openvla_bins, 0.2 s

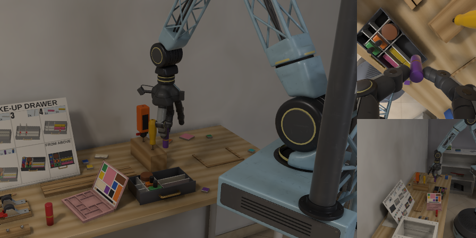R -46 38 1501, -2 92 40, 29 -37 88, 18, tips 0 -22 176, 30 104 172, 0 19 178, -30 97 176. Base. Camera 782, 3 -93 -36

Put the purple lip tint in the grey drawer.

107 124 94 129 97 114 5 128 128 128 128 124 130 128 128 128 128 128 128 128 128 128
